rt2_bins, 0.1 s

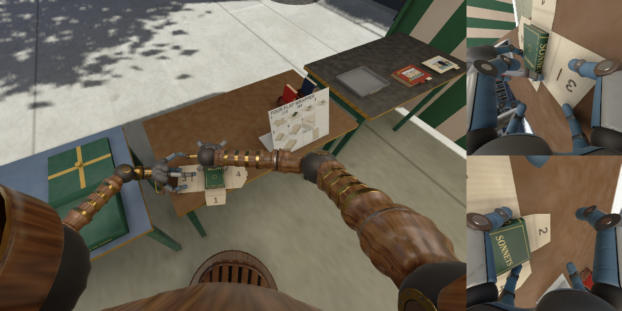R 678 171 60, 57 7 -82, 67 -62 41, 168, tips 0 -94 180, 92 0 179, 0 93 179, -94 0 179. L 561 299 62, 40 -72 -56, -82 0 -58, 132, tips 0 76 179, 75 0 179, 0 -75 179, -76 0 179. Base. Camera 105 10 949, 55 5 -84, 9 -100 0

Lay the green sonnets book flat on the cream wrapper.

0 128 128 134 128 128 128 16 128 129 129 128 128 128 128 128 128 128 128 129 128 128 128 128 128 128 70 128 128 128 128 128 128 128 128 128 129 128 128 128 128 128
